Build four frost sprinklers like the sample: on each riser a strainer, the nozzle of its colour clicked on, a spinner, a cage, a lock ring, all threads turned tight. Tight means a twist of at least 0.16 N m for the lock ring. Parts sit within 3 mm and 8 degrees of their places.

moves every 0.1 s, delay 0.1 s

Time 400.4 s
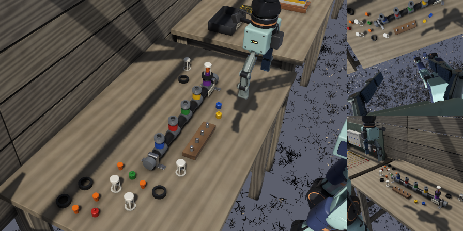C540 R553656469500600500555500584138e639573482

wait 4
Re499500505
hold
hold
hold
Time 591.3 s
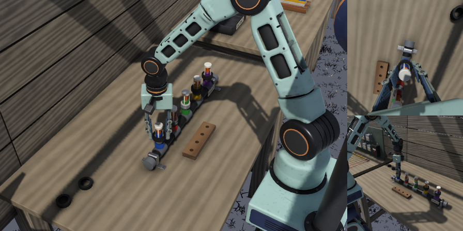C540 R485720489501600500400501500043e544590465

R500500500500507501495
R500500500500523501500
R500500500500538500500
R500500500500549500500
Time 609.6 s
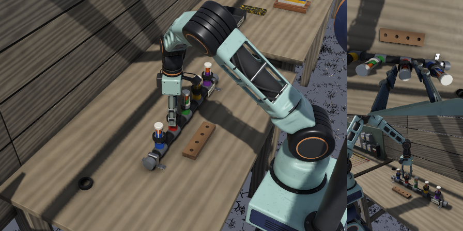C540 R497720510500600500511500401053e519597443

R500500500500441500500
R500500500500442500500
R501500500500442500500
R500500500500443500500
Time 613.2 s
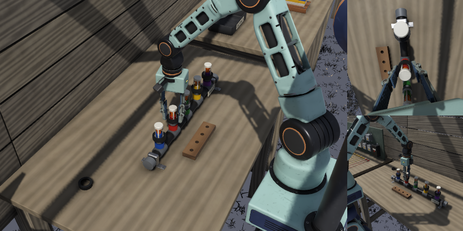C540 R497720510500600500413500550044e546590468

R501500500500555500500
R501500500500556500500
R501500500500556500500
R501500500500556500500
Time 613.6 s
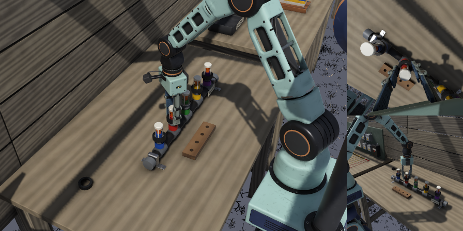C540 R497720510500600500480500598044e541590463

R501500500500555500500
R501500500500556500500
R501500500500555500500
R501500500500555500500e485503486
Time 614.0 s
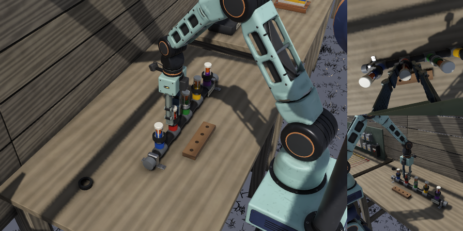C540 R497720510500600500560500580044e536590458

R501500500500555500500
R501500500499555500500
R501500500499555500500
R501500500500556500500
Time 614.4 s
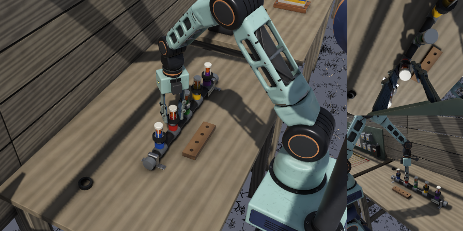C540 R497720510500600500600500509044e530592453

R501500500500556500500
R501500500500555500500
R501500500500556500500
R501500500500556500500
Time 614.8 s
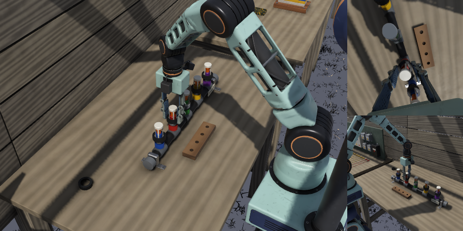C540 R497720510500600500573500432044e525594448

R501500500500555499500
R501500500500555499500
R501500500500556500500
R501500500500556500500e482513485
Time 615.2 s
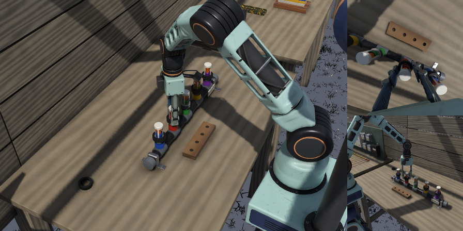C540 R497720510500600500497500400044e519598442

R501500500500555499500
R501501500499555499500
R501501500499554500500
R501500500500544500500
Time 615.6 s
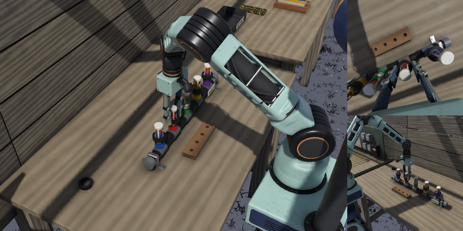C540 R497720510500600500424500435044e511604436

R501500500500532500500
R501500500500518500500
hold
hold
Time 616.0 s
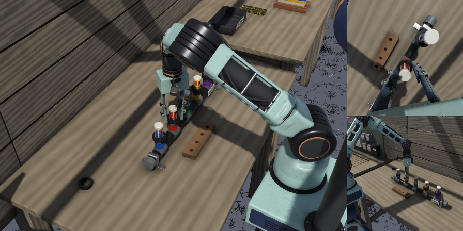C540 R497720510500600500404500472044e509606434

R501500500500500500510
R501500500500500500509
hold
hold
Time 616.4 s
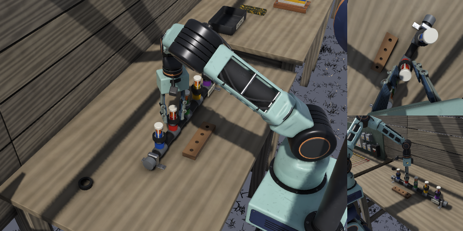C540 R498720510500600500404500472053e509606434

R499501500500498500500
R500500500500485500500
R500500500500468500500
R500500500500455500500
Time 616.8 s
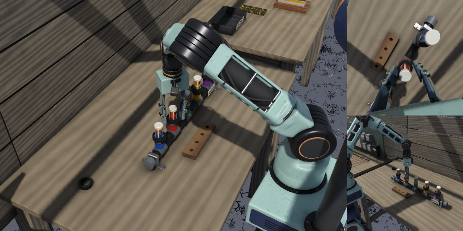C540 R498720511500600500410500457053e511604436

R500500500500446500500
R500499500500443500500
R500499500500442500500
R500500500500444500500
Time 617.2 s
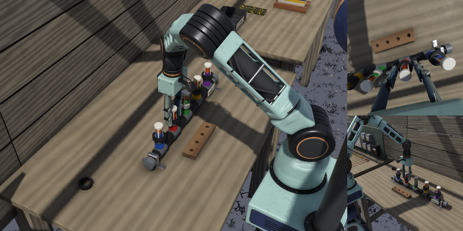C540 R498720510500600500469500405053e518599442

R500500500500443500500
R500500500500444500500
R500500500500444500500
R500500500500443500500e512494511
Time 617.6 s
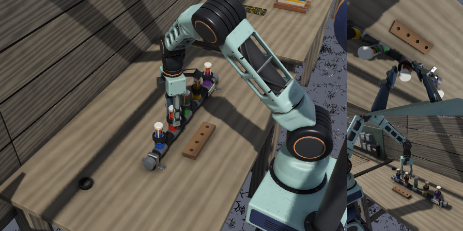C540 R497720510500600500552500414053e524594448

R500499500500442500500
R500500500500443500500
R500500500500444500500
R500500500500444500500
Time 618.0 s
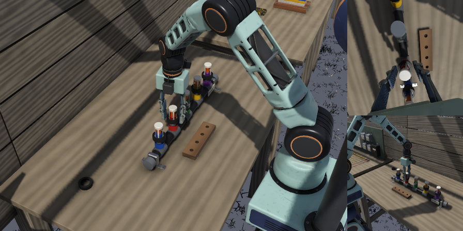C540 R497720510500600500599500484053e530592453

R500500500500443500500
R500500500500443500500
R500500500500444500500
R500500500500443500500
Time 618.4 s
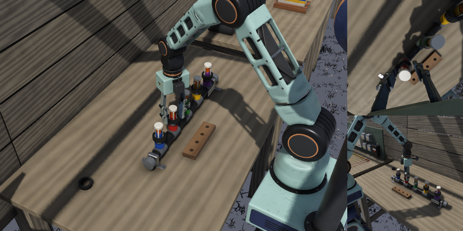C540 R497720510500600500576500565053e536591458

R500500500500443500500
R500500500500443500500
R500500500500443500500
R500500500500443500500
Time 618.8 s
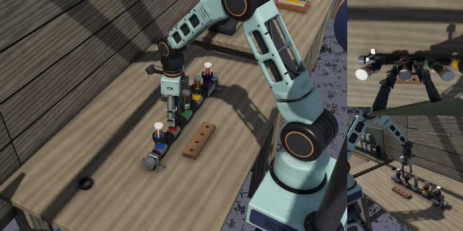C540 R497720510500600500499500600053e541590463

R500500500500444500500
R501500500500443500500
R500500500500444500500e509501509
R500500500500448500500
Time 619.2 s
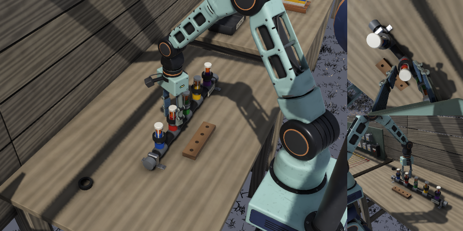C540 R498720510500600500423500564053e546590468

R500500500500456500486
R500500500500472500500
R500500500500490500500
R501500500500498500500
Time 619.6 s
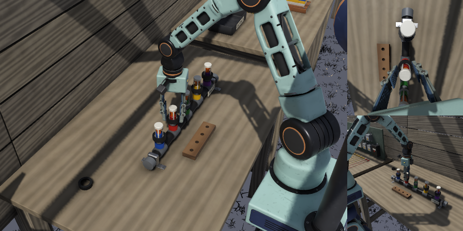C540 R497720510500600500401500515044e549591471

hold
R501500500500501500494
R501500500500502500500
R501500499500515500500
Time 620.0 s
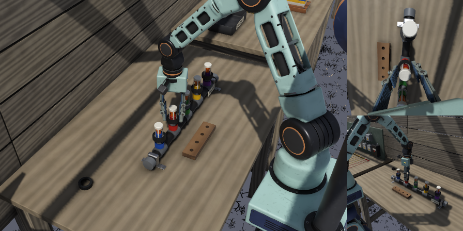C540 R497720510500600500401500514044e549591471

R501500499500532500500
R501500499500546500500
R501500500500554500500
R501500500500557500500
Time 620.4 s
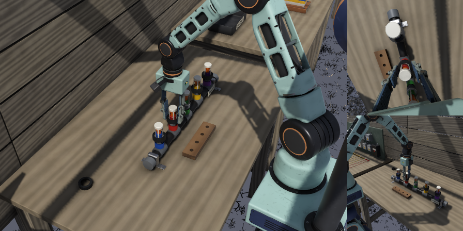C540 R497720510500600500421500562044e545590467

R500500500500558500500
R500500500499558500500
R500500500499557500500
R500500500500558500500
